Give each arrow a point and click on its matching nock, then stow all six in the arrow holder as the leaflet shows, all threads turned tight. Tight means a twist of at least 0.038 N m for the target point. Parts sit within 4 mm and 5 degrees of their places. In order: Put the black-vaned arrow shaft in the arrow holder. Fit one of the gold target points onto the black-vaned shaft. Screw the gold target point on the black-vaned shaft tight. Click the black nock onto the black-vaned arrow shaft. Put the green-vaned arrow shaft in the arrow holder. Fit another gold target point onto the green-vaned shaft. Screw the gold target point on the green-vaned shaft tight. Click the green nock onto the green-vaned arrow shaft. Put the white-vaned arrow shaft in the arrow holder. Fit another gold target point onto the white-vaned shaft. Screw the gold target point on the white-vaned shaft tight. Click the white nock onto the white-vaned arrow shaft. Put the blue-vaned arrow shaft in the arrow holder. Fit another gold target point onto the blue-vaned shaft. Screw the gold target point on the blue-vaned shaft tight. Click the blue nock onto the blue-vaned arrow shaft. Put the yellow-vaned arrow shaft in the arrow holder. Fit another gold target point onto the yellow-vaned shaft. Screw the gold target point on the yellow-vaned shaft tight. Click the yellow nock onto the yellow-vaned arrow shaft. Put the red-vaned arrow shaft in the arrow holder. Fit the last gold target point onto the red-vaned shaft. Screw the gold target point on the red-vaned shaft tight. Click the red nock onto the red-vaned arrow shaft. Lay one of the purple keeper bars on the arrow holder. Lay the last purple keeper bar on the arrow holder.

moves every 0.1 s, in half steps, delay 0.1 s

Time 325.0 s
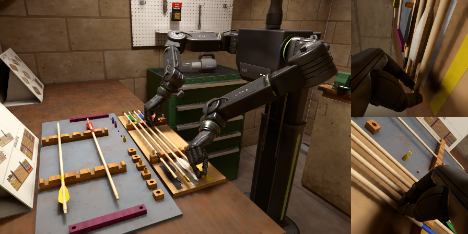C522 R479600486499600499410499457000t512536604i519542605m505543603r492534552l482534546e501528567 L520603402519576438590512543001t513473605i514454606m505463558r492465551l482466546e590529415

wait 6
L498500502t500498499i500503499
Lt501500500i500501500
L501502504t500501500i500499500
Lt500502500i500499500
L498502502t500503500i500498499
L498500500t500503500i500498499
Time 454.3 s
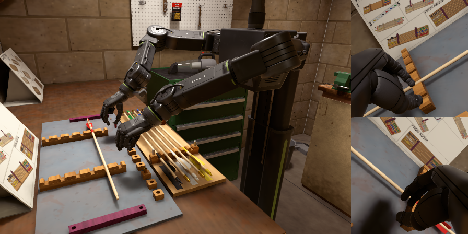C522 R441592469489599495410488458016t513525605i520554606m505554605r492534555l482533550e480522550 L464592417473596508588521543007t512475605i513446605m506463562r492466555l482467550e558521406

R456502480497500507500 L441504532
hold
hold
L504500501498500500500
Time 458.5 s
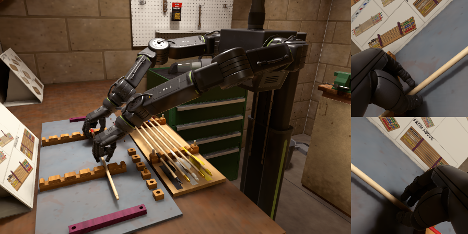C522 R426604461485599492411483459014t513526605i520553606m505553605r492534555l482533550e483535539 L445604421484598493589517543006t512474605i513447606m506463562r492466555l482467550e541532422

Rt500506500i500493500m500494500 Lt500495500i501506500
R502498502t500501500i500493500 Lt500499500i501505500
Rt500504498i499496498m500498499 Lt500498499
Rt500506498r500500499l500500499 Lt501496498i501504498m500500499r500500499l500500499
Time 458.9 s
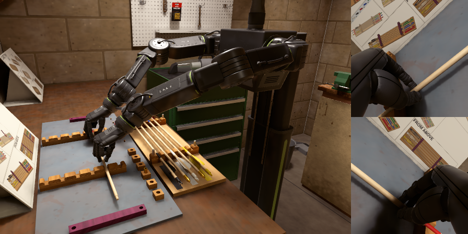C522 R426604461485599492411483459005t513530606i521547607m506547606r492534555l482533550e483535539 L445604421484598493589517543000t512470605i513452606m506463562r492466555l482467550e541532422

Rt501507498r500501498l500501498 Li500503498m500500498r500500498
R502486502 L502488502t500494499i500504499l500500498
R502468502 L502468502m500500498r500500498e500480500
R511446502e495464507 L511446502e506462491
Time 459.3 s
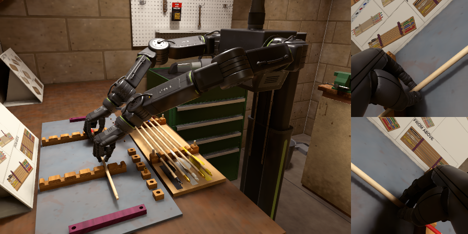C522 R426604461485599492411483459004t512530605i520547606m506548605r492534554l482533549e483535539 L445604421484599493589517543000t513470604i514453605m506463561r492466554l482467549e541532422

R525434501e494452513 L525432501e520450478
R549432501 L551432501e539446460
R577440500 L579442499e555448447
R602456499 L603458497
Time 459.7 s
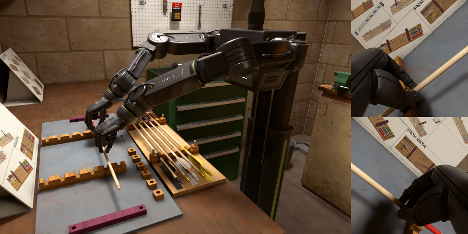C522 R427595461484598492411483459004t513530605i520547606m506548605r492534553l482534548e481527541 L447596421484598492589518543000t512469605i513453606m506463559r492466552l482467548e544524418

R618474498 L620476498
R626490497502498500500 L626490497
R626498497e503484493 L628498498e591488444
R626500497e505484485 L628500496e594494450
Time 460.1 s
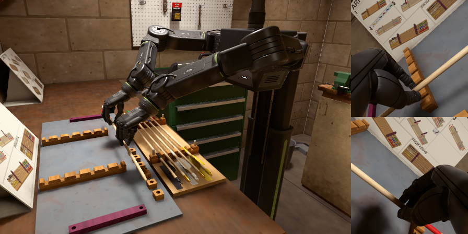C522 R444589461484598492411482459004t513530605i520547606m506548605r492534553l482534548e481521545 L463589420484598492589518543000t512469605i513453606m506463559r492466552l482467548e558518407

R626498499e508486478 L628500498e603512450
R628500498e509492474 L628500498e606522456
R628500498e512496465 L628500498502498498500
R626500499500498498500e515492461 L628500498
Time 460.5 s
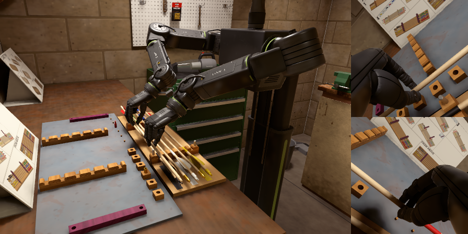C522 R464588460484598492411482458004t513530605i520547606m506548605r492534553l482534548e482518542 L484589420483598492589518543000t512469605i513453606m506463559r492466552l482467548e575519398

R626498497e526472444 L626500499e621532475
R604498499e530464443 L604502501
R565500502e523468461 L567500500500500498500
Re512488479
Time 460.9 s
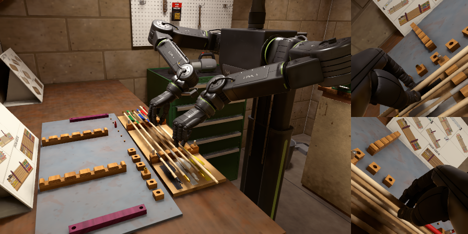C522 R485588459484598492411482457004t513530605i520547606m506548605r492534553l482534548e485515534 L505589419484598493588518543000t512469605i513453606m506463559r492466552l482467548e595523393

L507500503
R499500504
hold
B500499500
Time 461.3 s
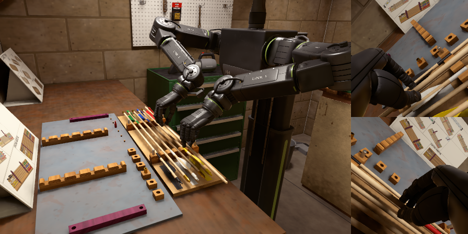C522 R491589459485599492411483457004t513530605i520547606m506548605r492534553l482534548e487513532 L510589419484598493588517543000t512469605i513453606m506463559r492466552l482467548e598524393

B497492500
Lt502495499i501506498m500500499 B491479500
B485464501
B481454501
